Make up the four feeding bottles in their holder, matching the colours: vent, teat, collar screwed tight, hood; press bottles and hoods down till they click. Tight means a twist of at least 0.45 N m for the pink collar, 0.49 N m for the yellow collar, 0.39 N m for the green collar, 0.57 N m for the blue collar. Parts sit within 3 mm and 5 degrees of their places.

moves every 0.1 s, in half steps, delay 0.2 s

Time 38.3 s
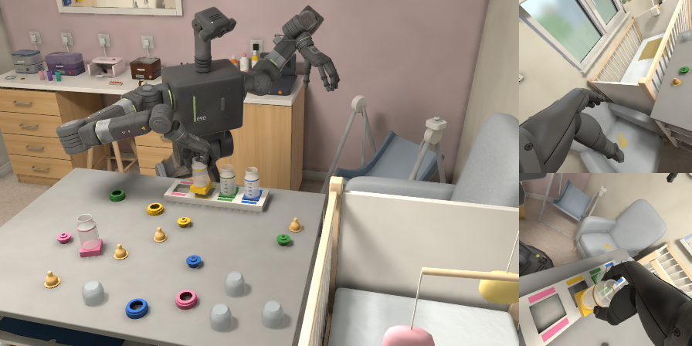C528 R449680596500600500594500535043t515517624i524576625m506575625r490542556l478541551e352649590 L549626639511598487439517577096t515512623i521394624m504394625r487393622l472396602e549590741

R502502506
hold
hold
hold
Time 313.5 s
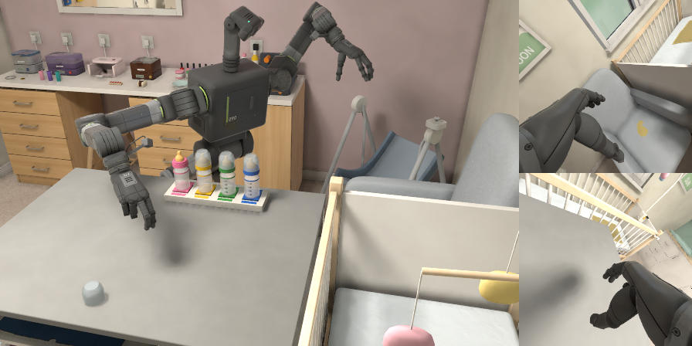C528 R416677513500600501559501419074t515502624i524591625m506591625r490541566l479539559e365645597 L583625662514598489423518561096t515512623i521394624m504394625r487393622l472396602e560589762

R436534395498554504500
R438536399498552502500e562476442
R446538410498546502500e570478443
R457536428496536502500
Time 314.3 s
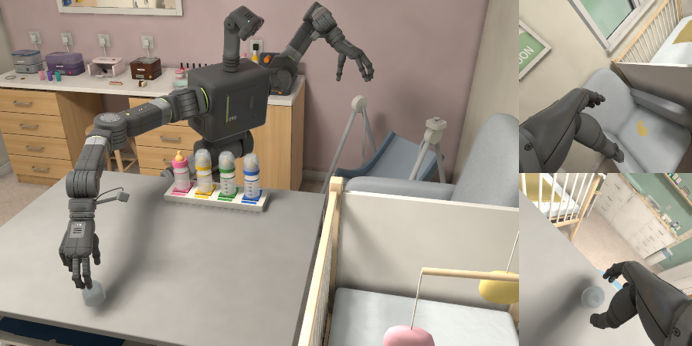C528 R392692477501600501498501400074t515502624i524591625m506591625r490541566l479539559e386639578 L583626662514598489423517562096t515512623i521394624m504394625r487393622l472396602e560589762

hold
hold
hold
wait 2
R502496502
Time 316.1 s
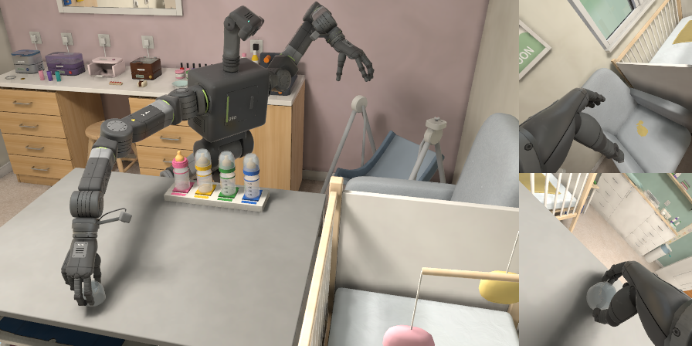C528 R392706475500600500496500400053t515513624i524581625m506582625r490541566l479539559e389644576 L583625662514598489423518562096t515512623i521394624m504394625r487393622l472396602e560589762

Ri500498500m500499500
Rt501514498i499495499m500495499r500500498l500501498
R502498502t502524496i499490499m500491498r500500497l501500497
R502494504t502526495i499488498m500489498l501501497
R504488508500496500500t502526495i499486498m500487497r500500497l501501498
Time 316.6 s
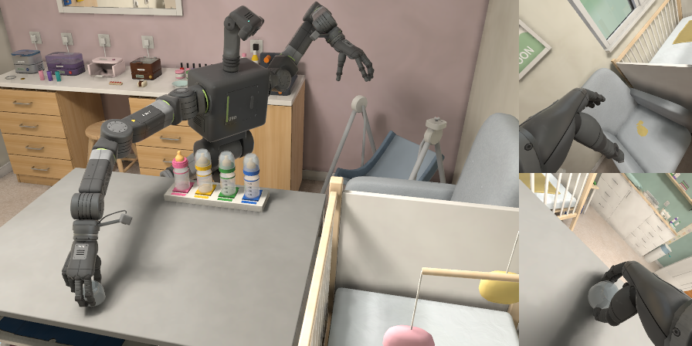C528 R392707475500600500496500400048t515515624i524578625m506579625r490541565l478539559e389644576 L583625662514598489423518561096t515512623i521394624m504394625r487393622l472396602e560589762

R509472526500488500500i498485498m500486497r500500497l500500498
R516458549500478500500l500500498
R523450579500464500500t502526494r500500497l500500498
R530448601500454500500
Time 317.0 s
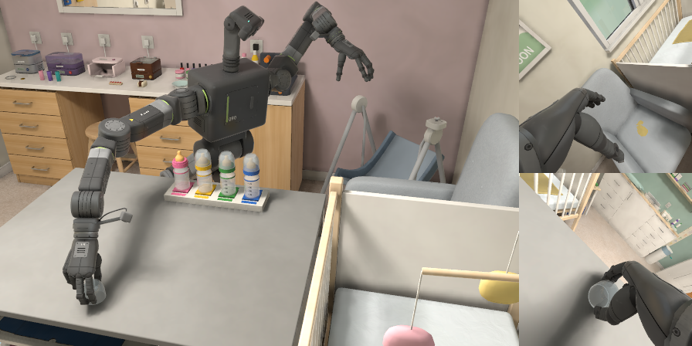C528 R392705477500600500500500400046t515517624i524577625m506578625r490541561l479540555e386643578 L583626662514598490423517562096t515512623i521394624m504394625r487393622l472396602e560589762

R533448617500448500500r500501497l500501498
R535448622500444500500
R537450624502442498500e443530576
R539452622502442498500r499501498l500501499e457534566
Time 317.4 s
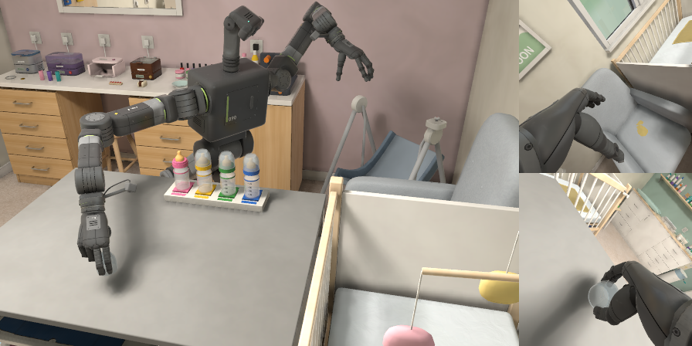C528 R398695495500600499528499404046t515516624i524577626m506578625r490541558l479540553e368643593 L583625662514598489423518562096t515512623i521394624m504394625r487393622l472396602e560589762

R539454622502442500500e468534561 Le500498500
R539450622502442500500e474526551
R539450622504442498500e480524545
R537456624504442500500
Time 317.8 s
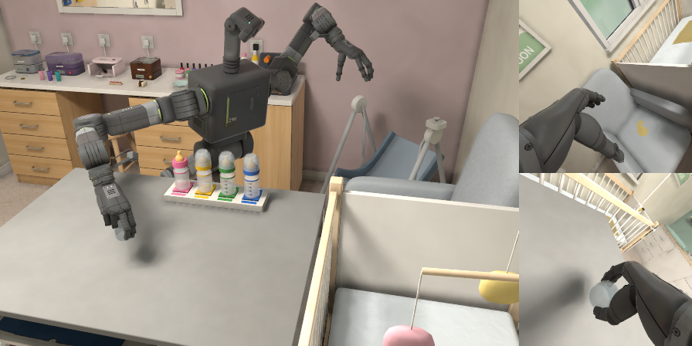C528 R405686520500600499563499422046t515516624i524577626m506578625r490542556l478542551e358650608 L583625662514598489423518561096t515512623i521394624m504394625r487393622l472396602e560590762

R539452622502442500500
R539452622502442500500
R539452620504442498500
R539452622504442500500e500514508
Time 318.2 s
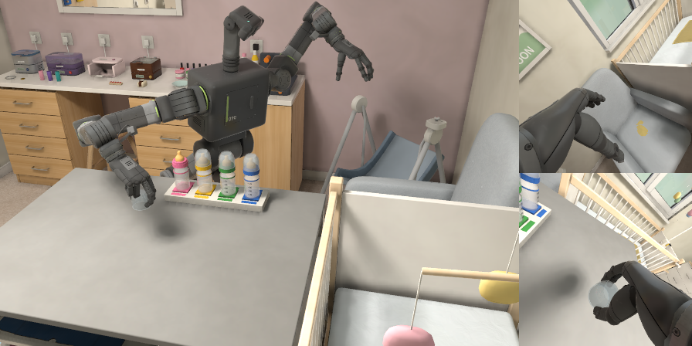C528 R412676545500600499588500453046t515516624i524577626m506578625r490542556l478542551e354654617 L583625662514598489423518562096t515512623i521394624m504394625r487393622l472396602e560589762

R539450622502442500500
R539452620502442500500
R539454620504442500500
R539458620504442500500e507500480
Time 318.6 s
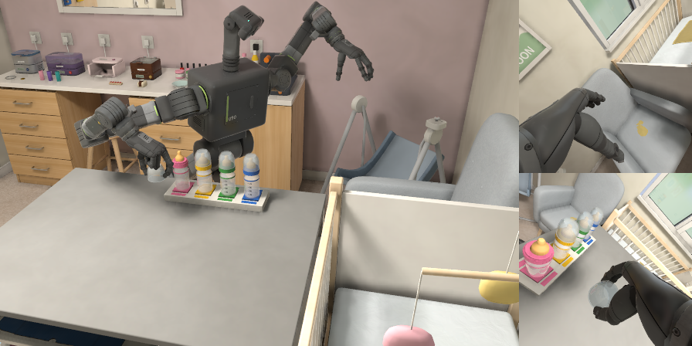C528 R419667569500600499600500491046t515516624i524577626m506578625r490542556l478542551e354657620 L583625662514598489423518561096t515512623i521394624m504394625r487393622l472396602e560589762

R535476614502446500500e507504484
R532498601502452500500e502506494
R525526577504464498500e500508510
R516546551504476498500
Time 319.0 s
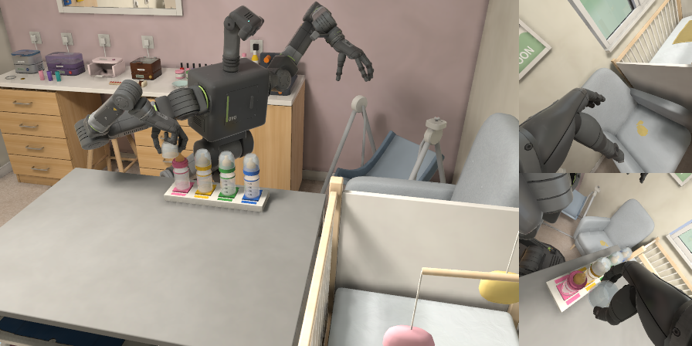C528 R426660593500600499596501529046t515516624i524577626m506578625r490542556l478542551e355657618 L583626662514598489423518561096t515512623i521394624m504394625r487393622l472396602e560589762

R509546524504488498500
R506532508502494500500
R504516500
hold
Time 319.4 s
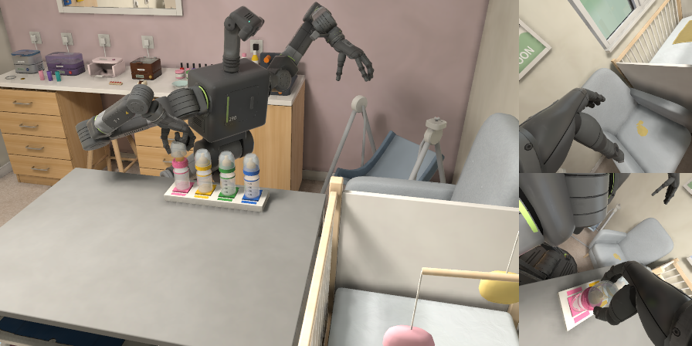C528 R430667605500600500589500546046t515516624i524577626m506578625r490542556l478542551e354660622 L583625662514598489423518561096t515512623i521394624m504394625r487393622l472396602e560589762

hold
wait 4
R502500496
hold
hold
